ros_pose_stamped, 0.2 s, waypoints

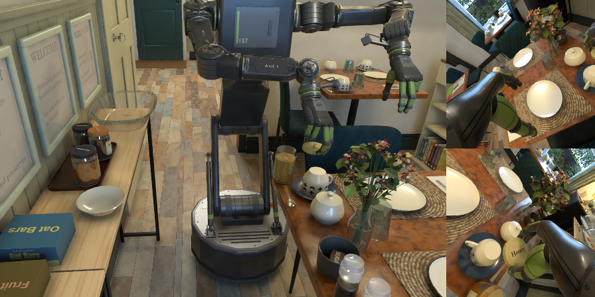R 527 120 918, 4 -14 -99, 96 26 0, 58, tips 15 10 124, 24 83 125, 6 83 125, -10 42 56, -22 42 51. L 470 374 1030, 1 -1 -100, -100 0 -1, 90, tips 15 6 124, 24 -99 125, 7 -100 126, -10 -40 66, -22 -39 59. Camera 1405 -245 1365, -89 9 -45, 9 100 2
right_pose: {position: {x: 0.5274, y: 0.1197, z: 0.9183}, orientation: {x: 0.605, y: 0.793, z: -0.043, w: 0.057}}
right_gripper: {position: 0.0579}
right_thumb: {thumb_x: 0.0147, thumb_y: 0.0104, thumb_z: 0.1245}
right_index: {index_x: 0.0236, index_y: 0.0833, index_z: 0.1254}
right_middle: {middle_x: 0.0058, middle_y: 0.0833, middle_z: 0.1250}
right_ring: {ring_x: -0.0101, ring_y: 0.0422, ring_z: 0.0563}
right_little: {little_x: -0.0217, little_y: 0.0417, little_z: 0.0515}
left_pose: {position: {x: 0.4696, y: 0.3737, z: 1.0304}, orientation: {x: -0.707, y: 0.707, z: -0.005, w: 0.000}}
left_gripper: {position: 0.0903}
left_thumb: {thumb_x: 0.0148, thumb_y: 0.0060, thumb_z: 0.1242}
left_index: {index_x: 0.0239, index_y: -0.0991, index_z: 0.1252}
left_middle: {middle_x: 0.0067, middle_y: -0.0996, middle_z: 0.1255}
left_ring: {ring_x: -0.0097, ring_y: -0.0404, ring_z: 0.0660}
left_little: {little_x: -0.0217, little_y: -0.0394, little_z: 0.0593}

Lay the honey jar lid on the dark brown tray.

right_pose: {position: {x: 0.5180, y: 0.0818, z: 0.9455}, orientation: {x: 0.605, y: 0.793, z: -0.045, w: 0.056}}
right_gripper: {position: 0.0430}
right_thumb: {thumb_x: 0.0187, thumb_y: 0.0507, thumb_z: 0.1144}
right_index: {index_x: 0.0217, index_y: 0.0605, index_z: 0.1215}
right_middle: {middle_x: 0.0054, middle_y: 0.0628, middle_z: 0.1200}
right_ring: {ring_x: -0.0101, ring_y: 0.0432, ring_z: 0.0558}
right_little: {little_x: -0.0213, little_y: 0.0417, little_z: 0.0514}
left_pose: {position: {x: 0.4695, y: 0.3734, z: 1.0301}, orientation: {x: -0.707, y: 0.707, z: -0.004, w: 0.001}}
left_gripper: {position: 0.0905}
left_thumb: {thumb_x: 0.0147, thumb_y: 0.0060, thumb_z: 0.1242}
left_index: {index_x: 0.0236, index_y: -0.0988, index_z: 0.1251}
left_middle: {middle_x: 0.0068, middle_y: -0.0996, middle_z: 0.1255}
left_ring: {ring_x: -0.0097, ring_y: -0.0404, ring_z: 0.0653}
left_little: {little_x: -0.0215, little_y: -0.0395, little_z: 0.0593}
